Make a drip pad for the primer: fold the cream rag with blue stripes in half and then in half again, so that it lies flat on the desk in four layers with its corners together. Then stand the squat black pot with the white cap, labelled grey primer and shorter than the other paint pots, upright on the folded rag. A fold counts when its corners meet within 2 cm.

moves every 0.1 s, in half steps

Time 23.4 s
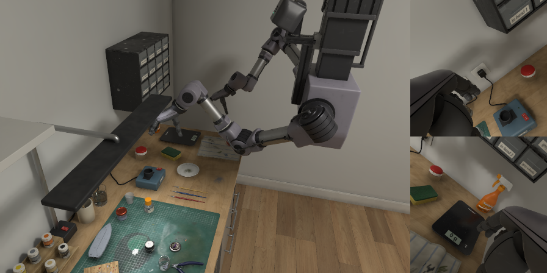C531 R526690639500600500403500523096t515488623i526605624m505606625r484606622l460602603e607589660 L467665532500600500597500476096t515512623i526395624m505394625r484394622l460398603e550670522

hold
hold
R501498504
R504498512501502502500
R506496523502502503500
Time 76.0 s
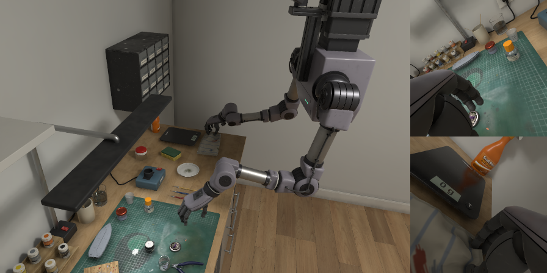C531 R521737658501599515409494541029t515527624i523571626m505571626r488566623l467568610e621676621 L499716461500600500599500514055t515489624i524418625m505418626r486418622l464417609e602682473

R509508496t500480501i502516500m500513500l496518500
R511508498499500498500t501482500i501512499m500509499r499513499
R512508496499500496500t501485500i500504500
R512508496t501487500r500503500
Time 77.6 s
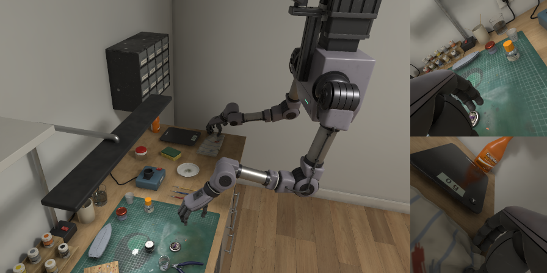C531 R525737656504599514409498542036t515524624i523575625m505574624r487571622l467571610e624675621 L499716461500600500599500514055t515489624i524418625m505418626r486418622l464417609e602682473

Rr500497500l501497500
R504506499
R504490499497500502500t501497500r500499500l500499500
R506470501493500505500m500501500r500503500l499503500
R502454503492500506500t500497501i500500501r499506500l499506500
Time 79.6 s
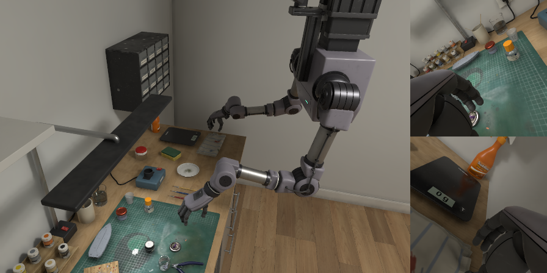C531 R526729656501600509409497542040t515520624i523574626m505574625r487574622l466575610e628672628 L499716461500600500599500514055t515489624i524418625m505418626r486418622l464417609e602682473

R507526503509500499500
R505528504509500499500
R503528501
R500524500
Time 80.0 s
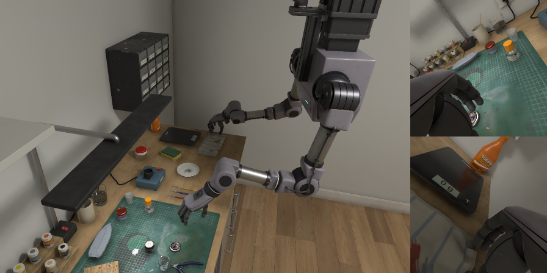C531 R527735657502599514409496542040t515520624i523574626m505574625r487574622l466575610e627674624 L499716461500600500599500514055t515489624i524418625m505418626r486418622l464417609e602682474

R500518500
R500514500
R500510500
R501506502
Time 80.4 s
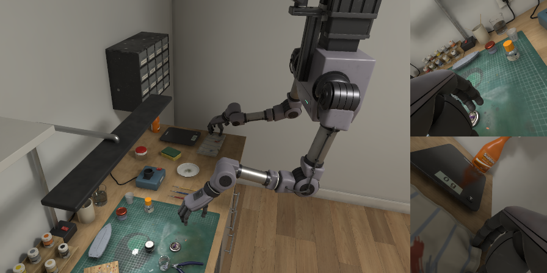C531 R527737657502599514409496542040t515519624i523574626m505574625r487574622l466575610e626675623 L499716461500600500599500514055t515489624i524418625m505418626r486418622l464417609e602681474

R503506501
R503504501t500498501i500503500m500502500r500502500l499502500
R500504500
R498504501t500497501i500504499m500502500r500502500l499502500
R497504502501500497500t500495500i500504499m500503500r500503500l499503500
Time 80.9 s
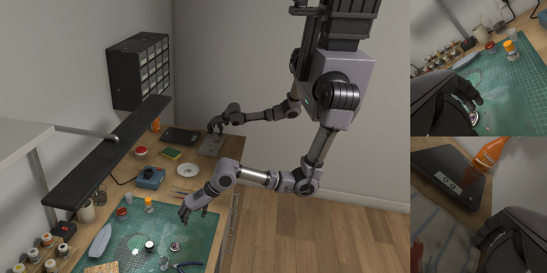C531 R526737657502599514409496542044t515517625i523576626m505576625r487576622l466577610e626675623 L499716461500600500599500514055t515489624i524418625m505418626r486418622l464417609e602682473

R497504502t500497500i500502500m500502500r500502500l500502500
R497502502t500494500i500503501m500504500r500504500l499504500
R498502501t500496500m500502500r500502500l500502500
R498504504t501493500i500504500m500505500r500505500l499504500
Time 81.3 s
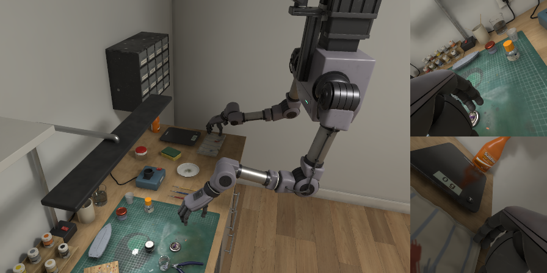C531 R525737658503599514409497542052t515513625i523580626m505580625r486580622l465581610e624675623 L499716461500600500599500514055t515489624i524418625m505418626r486418622l464417609e602682473

R497504502i500505500m500503500
Rt501494500
Ri500503500
hold
hold
